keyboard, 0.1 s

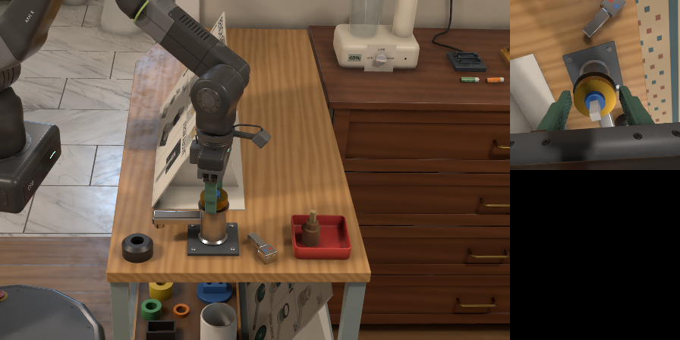R -35 925 1330, 0 100 0, -13 0 -99, 62. Base. Camera 1031, 3 54 84, 100 -5 0

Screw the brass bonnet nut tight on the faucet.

> r1 q12
